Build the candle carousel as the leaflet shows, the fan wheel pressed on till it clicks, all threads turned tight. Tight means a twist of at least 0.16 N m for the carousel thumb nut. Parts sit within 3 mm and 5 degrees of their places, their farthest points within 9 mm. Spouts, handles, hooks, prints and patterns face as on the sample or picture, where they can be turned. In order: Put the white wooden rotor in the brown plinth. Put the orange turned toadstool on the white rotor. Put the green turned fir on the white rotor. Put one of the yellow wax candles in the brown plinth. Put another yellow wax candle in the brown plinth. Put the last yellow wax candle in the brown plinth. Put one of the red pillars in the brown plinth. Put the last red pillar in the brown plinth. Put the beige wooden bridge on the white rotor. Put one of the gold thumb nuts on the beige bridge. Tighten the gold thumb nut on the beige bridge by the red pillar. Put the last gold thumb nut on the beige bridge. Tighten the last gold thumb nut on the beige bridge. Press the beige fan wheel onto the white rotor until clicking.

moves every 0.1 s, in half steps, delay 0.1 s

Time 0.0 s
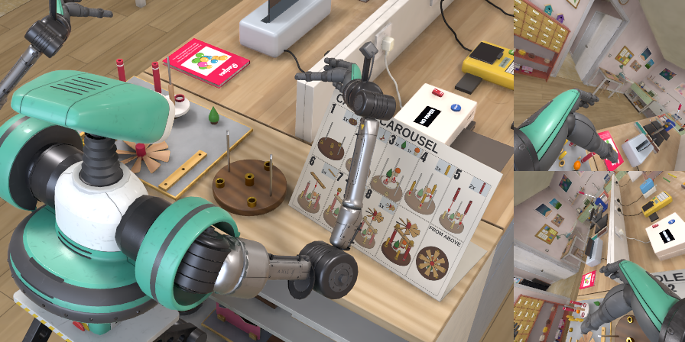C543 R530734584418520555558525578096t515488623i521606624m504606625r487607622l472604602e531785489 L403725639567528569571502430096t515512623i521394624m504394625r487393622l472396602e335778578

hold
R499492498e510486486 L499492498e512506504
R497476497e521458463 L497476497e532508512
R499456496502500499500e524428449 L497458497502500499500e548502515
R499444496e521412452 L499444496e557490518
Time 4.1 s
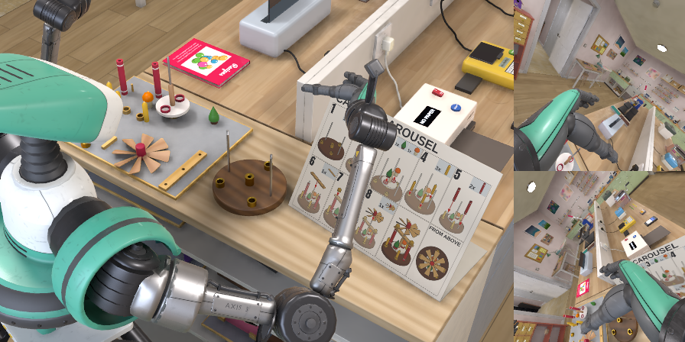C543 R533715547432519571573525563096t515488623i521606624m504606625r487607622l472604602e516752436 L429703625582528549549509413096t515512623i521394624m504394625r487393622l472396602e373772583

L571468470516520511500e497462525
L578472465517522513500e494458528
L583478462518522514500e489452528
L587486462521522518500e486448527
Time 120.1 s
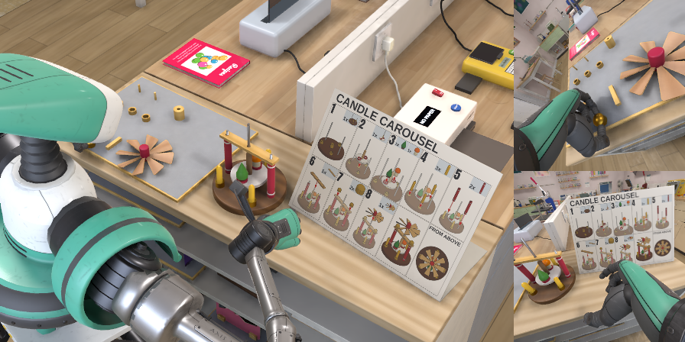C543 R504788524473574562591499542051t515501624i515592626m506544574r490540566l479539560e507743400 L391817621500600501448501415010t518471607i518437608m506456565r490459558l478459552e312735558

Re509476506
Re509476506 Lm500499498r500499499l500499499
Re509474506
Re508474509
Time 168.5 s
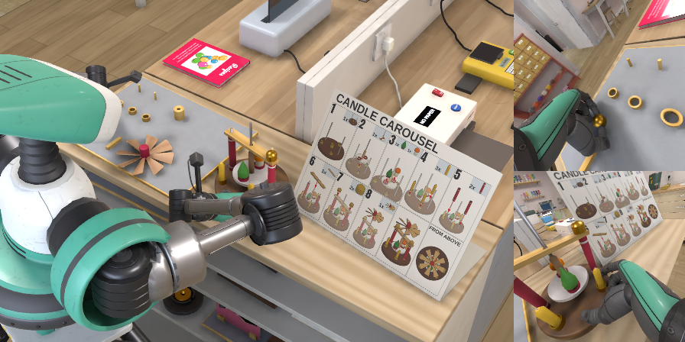C543 R491812566514565575598499482050t523503625i520593626m506544572r490540565l479539559e505738483 L395817649500600501538500408011t517473607i518438609m507457574r490460566l479461560e337733586

L503488501t501491496i502509495m500500497r500500497l500500497
L506472499500498500500t501490496i502510495m500500497
L522454491500494500500t501489496i502512494m500500497r500500497l501500497
L541448479500492500500i502513494m500500497r500500497
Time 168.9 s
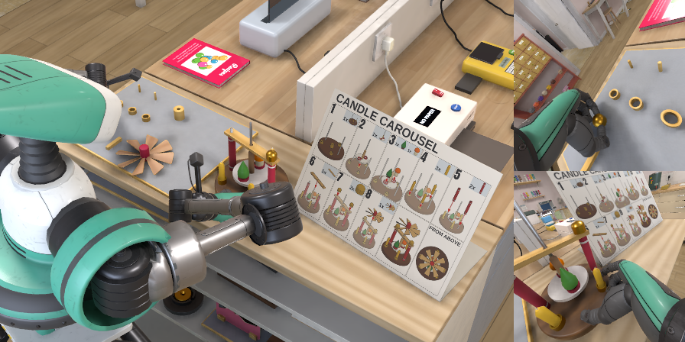C543 R491812566514565575598499482050t523503625i520593626m506544572r490540565l479539559e505738482 L395814648501600501539500408010t517472607i518437608m507457572r490460563l479461557e337732586

L565448464500488500500m500500497l501499498
L580456454498484501500m500500497r500500497l500500498
L589462449498482501500
L592464447498480501500m500500497r500499497l500500498
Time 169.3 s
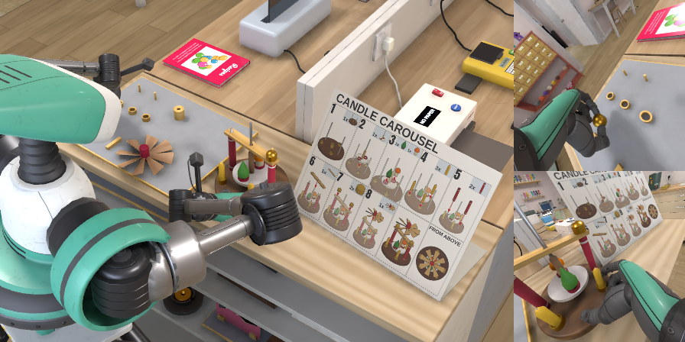C543 R491812566514565575598499482050t523503625i520593626m506544572r490540565l479539559e505738483 L406804642501600501546500411010t518472607i518437609m507457568r491460560l479460554e341733588

L594466446500478500500
L594468446500478500500e589504529
L592468447498478501500t500490495m500499498r499499499l500499499
L592466447498478501500
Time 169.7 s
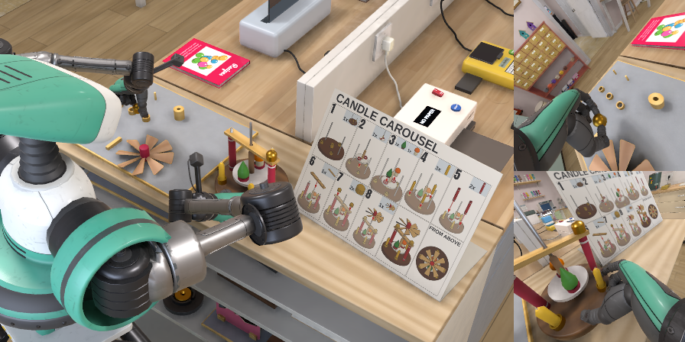C543 R491812566515565575598499482050t523503625i520593626m506544572r490540565l479539559e505738483 L426796629501600501560500420009t518472607i518437609m507457565r491459557l479460552e361735596

L592468447498476501500
L594466446500476500500m500499499r500499499l500499499e603494506
L594468446500476500500e609472500
L592466447500478500500e609450493
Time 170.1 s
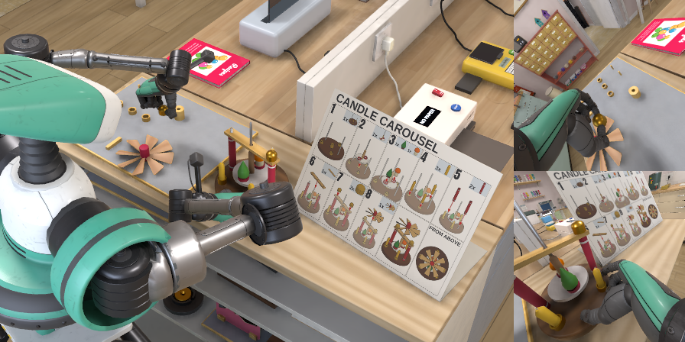C543 R491812566515565575598499482050t523503625i520593626m506544572r490540565l479539559e505738483 L445789618501600501573500431010t517472607i518437609m507455563r490458557l478459551e382733597

L590466448500478500500e605442483
L592464447500478500500e608446472
L592466447500480500500e604452463
L591468445498482501500e599460454
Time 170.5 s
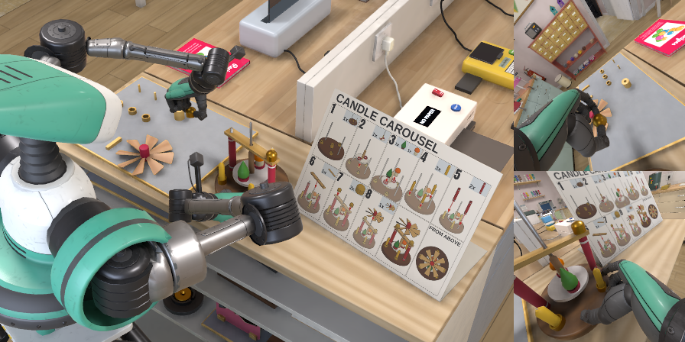C543 R491812566515565575598499482050t523503625i520593626m506544572r490540565l479539559e505738483 L463782607501600501583500444010t517472607i518437609m507455563r490458556l478459551e403723592

L591472445497482499500e597456444
L586480449499484498500e591462438
L563494465500490500500e569474447
L538506481500496500500e539492468
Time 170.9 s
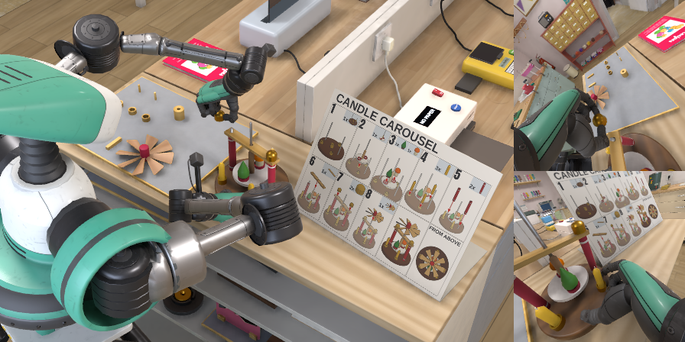C543 R491812566514565575598499482050t523503625i520593626m506544572r490540565l479539559e505738483 L480777596501600501589500454010t517472607i518437609m507455563r490458556l478459551e421715581

L516516495499498498500e516500488
L506516501e504496495
hold
hold
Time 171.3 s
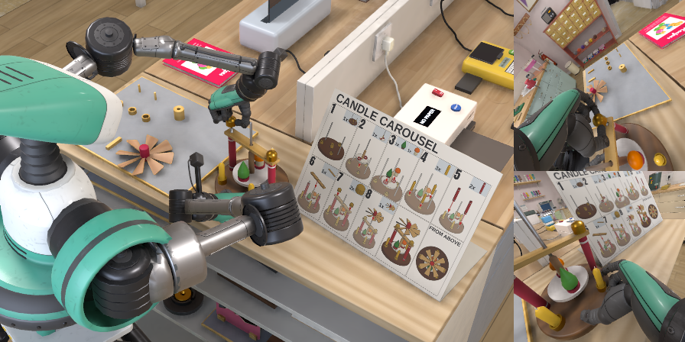C543 R491812566514565575598499482050t523503625i520593626m506544572r490540565l479539559e505738482 L483779595501600501589499455010t517472607i518437609m507455563r490458556l478459551e423715579

hold
hold
hold
L503504501
L504508500499500503500e509498492
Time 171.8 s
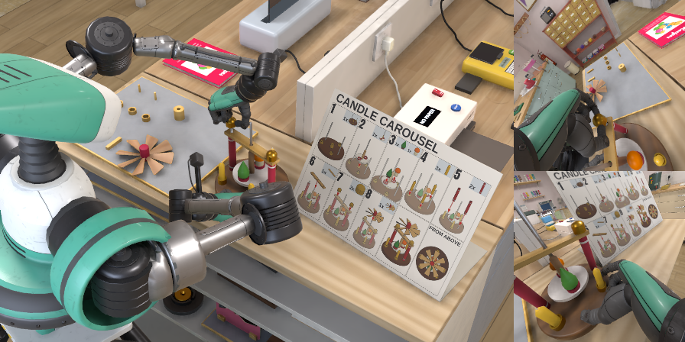C543 R491812566514565575598499482050t523503625i520593626m506544572r490540565l479539559e505738483 L483779594501600501589499455010t517472607i518437609m507455563r490458556l478459551e423715579

L504514500e511498491
L504518502e507498493
L502520503e503502498
L502514503
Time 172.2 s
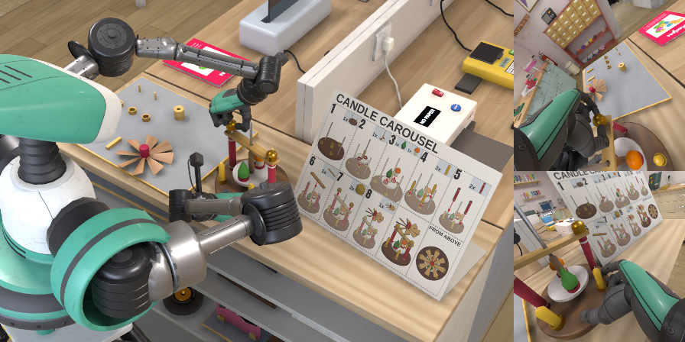C543 R491812566514565575598499482050t523503625i520593626m506544572r490540565l479539559e505738483 L483782594500600501589500455010t517472607i518437609m507455563r490458556l478459551e425715577

L501512502
L502508503
hold
hold
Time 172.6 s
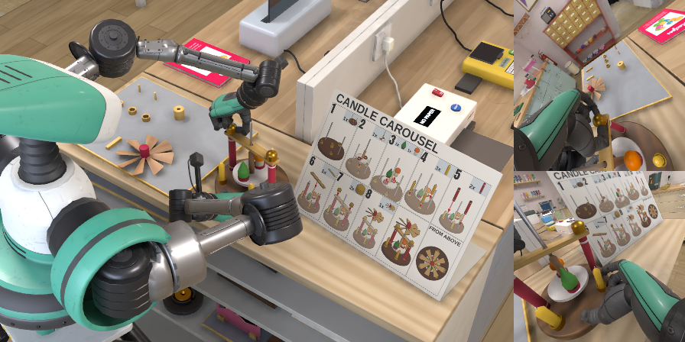C543 R491812566515565575598499482050t523503625i520593626m506544572r490540565l479539559e505738483 L483784594500600501589500455010t517472607i518437609m507455563r490458556l478459551e425716577

L502506503500542500500
L501506506499582498500
L501506506499606498500e443458533
L501506506500610500500
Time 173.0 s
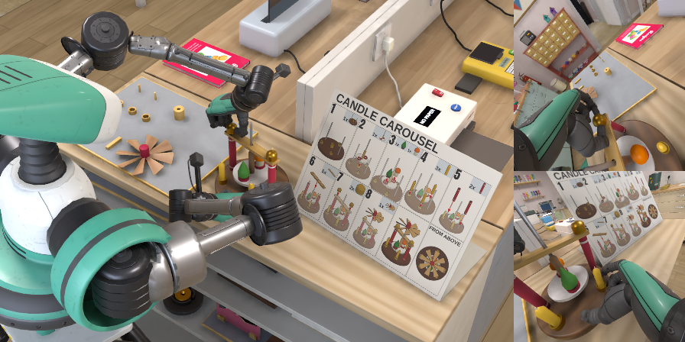C543 R491812566515565575598499482050t523503625i520593626m506544572r490540565l479539559e505738483 L483784594501600501568500427010t517472607i518437609m507455563r490458556l478459551e421713580

L503506505500610500500
L503506505498610501500e421478536
L502506503498610501500
L504506502498610501500
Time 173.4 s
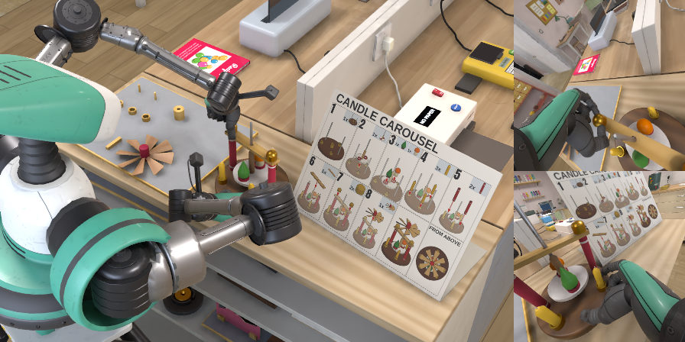C543 R491812566515565575598499482050t523503625i520594626m506544572r490540565l479539559e505739483 L483784595501600501490501400010t517472607i518437608m507455563r490458556l478459551e403705588

L504506502498610501500e401524538
L503506501500610500500
L503506501500608500500e417522522
L503506501500606500500
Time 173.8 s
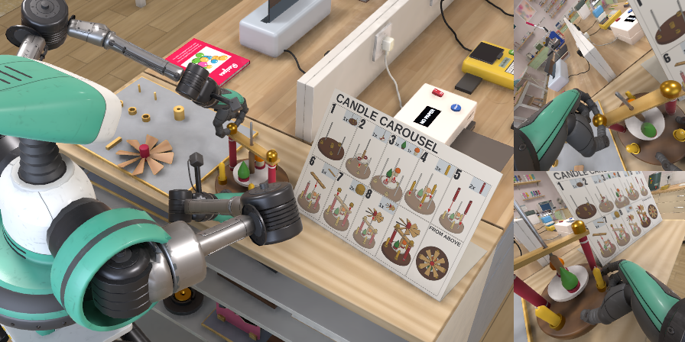C543 R491812566515565575598499482050t523503625i520594626m506544572r490540565l479539559e505739483 L484784595501600501432501427010t518472607i518437609m507455563r490458556l478459551e389709593

L502506499498596501500
L502506499497586499500
L503506501497580499500t499490495i503513493r500499499
Re498508501 L503506501499580498500e490560511
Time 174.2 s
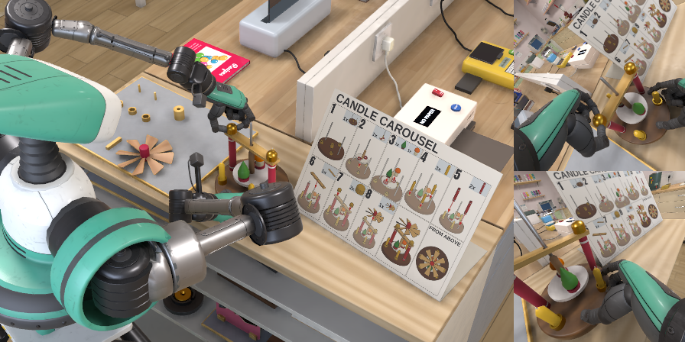C543 R491812566514565575598499482050t523503625i520594626m506544572r490540565l479539559e505738482 L484784595500600501401500489010t517472607i518437608m507455563r490458556l478459551e378713596

L503506501500582500500e505580511
L502506499498586501500e519584507
L500506500498596501500
L500506500498606501500
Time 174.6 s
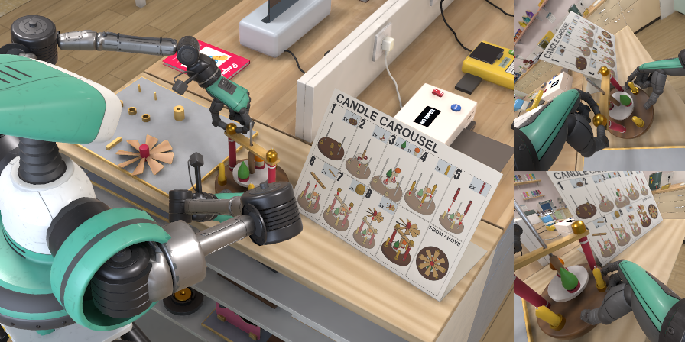C543 R491812566514565575598499482050t523503625i520594626m506544572r490540565l479539559e505738482 L484784595500600501408500538010t516471607i519437608m507455563r490457556l478459551e380725597

L500506500498610501500
L500506500498610501500
L500506500498610501500e615508465
L500506500499612503500
